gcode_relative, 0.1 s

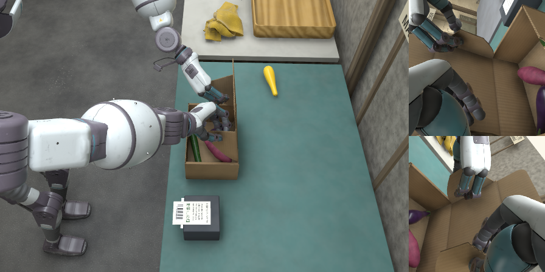R 784 -105 222, 53 -4 -85, 33 93 16, 2, tips 22 50 149, 30 70 151, 6 74 152. L 786 93 175, 67 9 -74, -31 93 -17, 26, tips 20 -26 154, 30 -72 155, 6 -74 155. Base. Camera 750 -792 1168, -1 58 -81, 100 2 0

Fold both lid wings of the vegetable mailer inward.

T1 G91 G1 X0.0 Y0.0 Z0.0 A0.0 B0.0 C0.0 S0.0
T1 M100 (index) 0.0 -1.6 0.3
T1 M100 (middle) 0.0 -1.5 0.0
T2 G91 G1 X0.0 Y0.0 Z0.0 A0.0 B0.0 C0.0 S20.3
T2 M100 (index) 0.0 2.0 0.1
T2 M100 (middle) 0.0 1.9 0.0
